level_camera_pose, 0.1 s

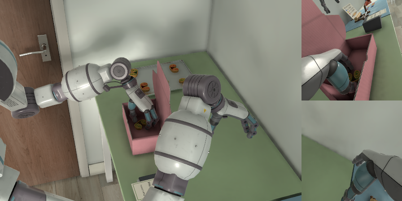R 258 889 891, 0 100 0, 98 0 19, 119, tips 21 -14 152, 30 130 154, 6 130 155. L -32 1129 1200, 1 100 0, -83 1 56, 49, tips 22 -23 153, 30 -92 154, 6 -93 154. Base. Camera 1154, 0 64 77, 100 -1 0
R565722473500600500598500519119t500500500i500500500m500500500 L492782550501600500417501556049t500500500i500500500m500500500 B500500500

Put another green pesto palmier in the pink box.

L492778550501600500417501556049i500501500m500499500
